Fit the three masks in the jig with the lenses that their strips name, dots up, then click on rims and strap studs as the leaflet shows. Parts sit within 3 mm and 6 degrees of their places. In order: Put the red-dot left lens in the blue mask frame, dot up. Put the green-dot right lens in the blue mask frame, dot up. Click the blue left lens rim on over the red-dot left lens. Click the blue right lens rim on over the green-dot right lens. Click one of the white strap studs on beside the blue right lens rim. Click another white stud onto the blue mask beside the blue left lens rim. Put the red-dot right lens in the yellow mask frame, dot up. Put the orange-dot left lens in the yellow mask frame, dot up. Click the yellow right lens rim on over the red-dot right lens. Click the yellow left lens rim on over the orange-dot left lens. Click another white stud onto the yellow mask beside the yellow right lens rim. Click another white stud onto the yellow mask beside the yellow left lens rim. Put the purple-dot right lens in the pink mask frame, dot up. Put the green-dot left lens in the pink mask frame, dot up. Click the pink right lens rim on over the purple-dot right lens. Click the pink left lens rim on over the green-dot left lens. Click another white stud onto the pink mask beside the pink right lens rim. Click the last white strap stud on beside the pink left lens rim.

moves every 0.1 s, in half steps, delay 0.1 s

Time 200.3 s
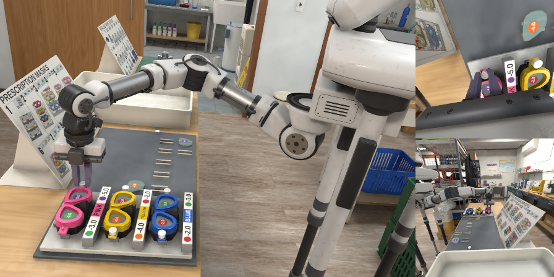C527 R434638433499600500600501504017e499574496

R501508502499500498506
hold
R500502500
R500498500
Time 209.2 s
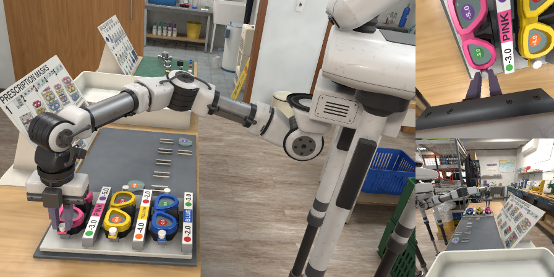C527 R437638393500600499600501505017e491578466

hold
R500504500
R498508501500500500510
R498508501500500500506
hold
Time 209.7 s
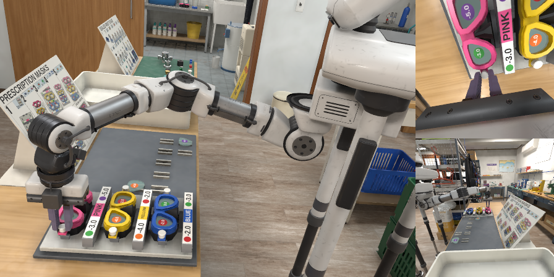C527 R436639393500600499600500505017e491579466

hold
hold
hold
R500496500
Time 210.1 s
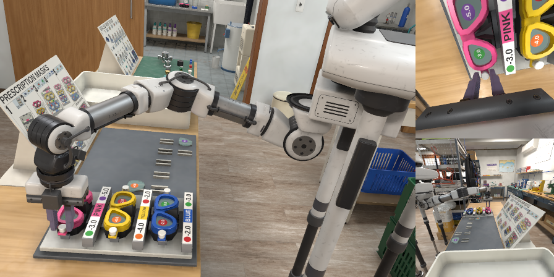C527 R436639393500600500600500505023e491579466

R500484500
R502468499
R508440499
R519416500500500500518
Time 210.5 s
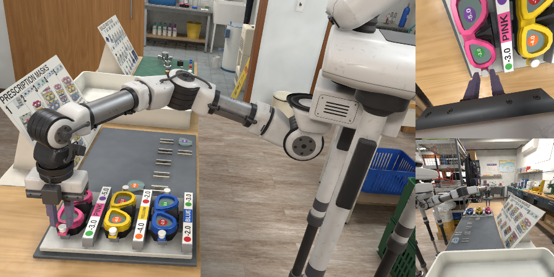C527 R437635393500600500600500505023e491578466

R541402503
R563402504500500500539e521448529
R578414505
R582432503500500500540
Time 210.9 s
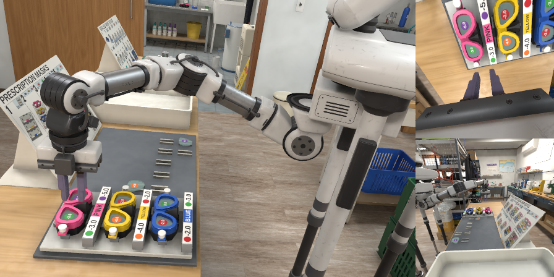C527 R446616394499600499600501505028e494568469

R569454503500500500535
R549468502
R523484500
R508496499
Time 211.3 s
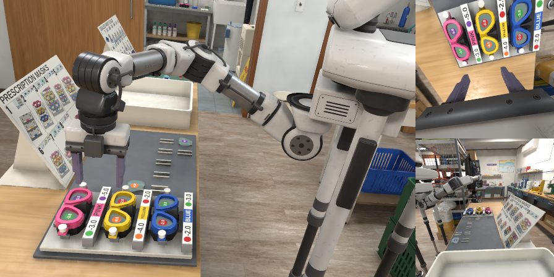C527 R458607394499600499600502505070e498560475

hold
hold
hold
R500500500
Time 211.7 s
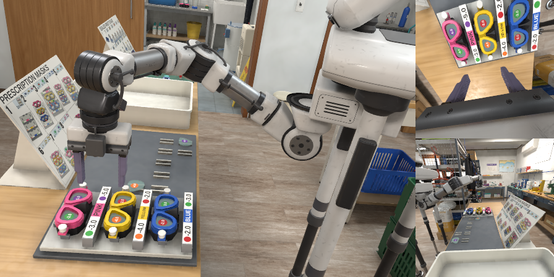C527 R459607394499600499600501505070e499560475

hold
hold
hold
hold
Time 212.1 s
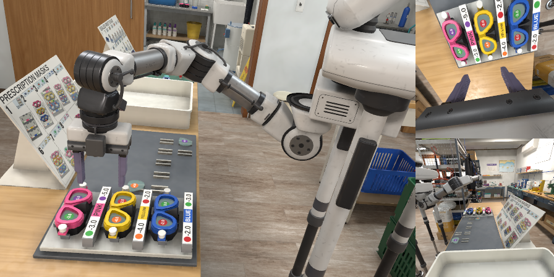C527 R459607394499600499600501505070e499560475

hold
hold
hold
hold
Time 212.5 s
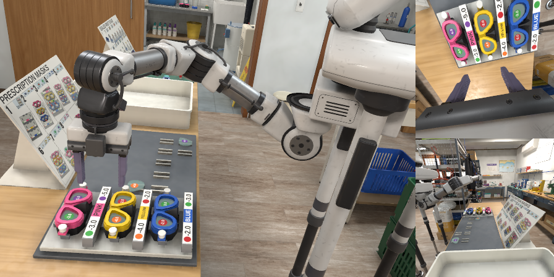C527 R459607394499600499600501505070e499560475

done
